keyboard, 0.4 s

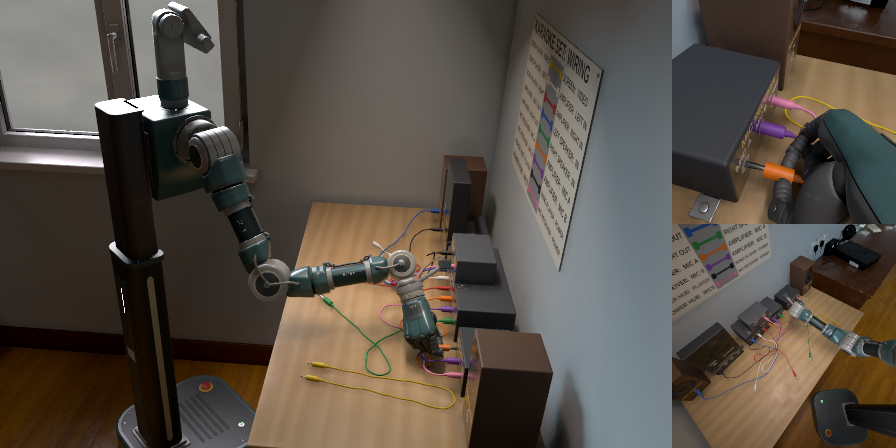R 272 959 1201, 50 87 -7, -14 0 -99, 2, tips 17 34 106, 18 57 108, 7 45 62, -10 42 56, -22 42 51. Base. Camera 1767, 1 46 89, 100 -2 0

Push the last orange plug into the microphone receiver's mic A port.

> d11 r2 s1 x2
